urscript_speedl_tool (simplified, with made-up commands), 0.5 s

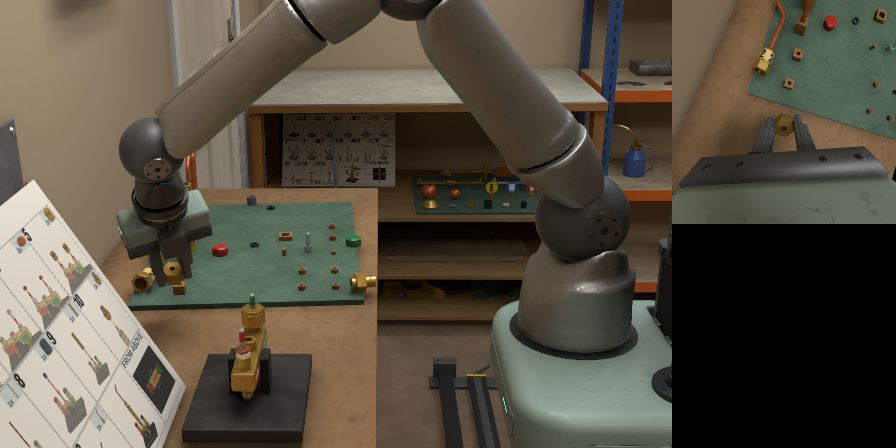R -232 475 1109, -4 90 44, 91 -15 38, 26. Base. Camera 549, -1 35 94, 100 2 0

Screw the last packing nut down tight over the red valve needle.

speedl(in_tool([-0.085, 0.014, -0.101, 0.12, -0.14, -1.57]), a=5)
rq_move(255)
set_base([0.000, 0.000, 0.000])
